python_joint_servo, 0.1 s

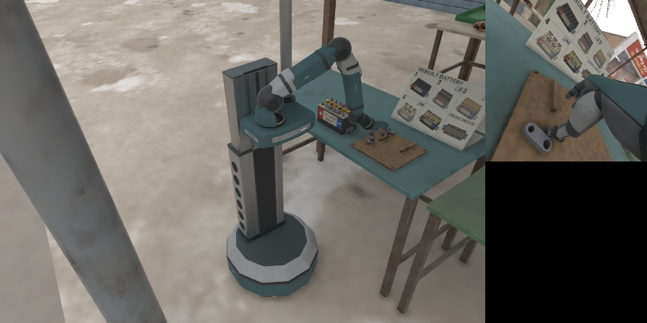R joints -71 54 113 -39 0, 237 547 875, 9 24 -97, 32 91 26, 49, tips 15 3 124, 15 90 126, 6 44 74. Torso joints 730. Base. Camera 1183 -740 1919, -71 36 -61, 51 85 -9
arm.servo_j([-1.231, 0.939, 1.978, -0.683, 0.001])
arm.gripper.move(0.049)
arm.move_thumb(0.015, 0.003, 0.124)
arm.move_index(0.015, 0.090, 0.126)
arm.move_middle(0.006, 0.044, 0.074)
torso.move(0.730)
base.move(0.000, 0.000, 0.000)

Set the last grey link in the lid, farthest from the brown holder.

arm.servo_j([-1.232, 0.899, 2.000, -0.659, 0.007])
arm.gripper.move(0.035)
arm.move_thumb(0.016, 0.013, 0.113)
arm.move_index(0.016, 0.079, 0.110)
